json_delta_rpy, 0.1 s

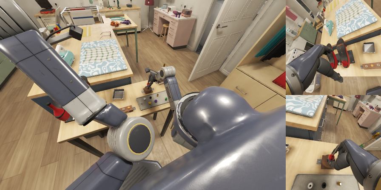R 494 -439 75, 21 27 -94, 79 -62 0, 12, tips 15 27 125, 15 64 126, 7 44 66, -10 42 58, -22 41 53. L 494 -13 344, 0 0 -100, -100 0 0, 96, tips 15 12 123, 21 -106 124, 4 -106 125, -13 -107 122, -28 -104 102. Camera 93 -51 598, 50 -41 -76, -63 -77 0

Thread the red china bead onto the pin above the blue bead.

{"right": {"position": {"x": -5.6, "y": -5.5, "z": -1.1}, "grip": 0.18, "thumb": {"thumb_x": 0.0, "thumb_y": -1.7, "thumb_z": -0.1}, "index": {"index_x": 0.0, "index_y": 1.7, "index_z": -0.1}}}
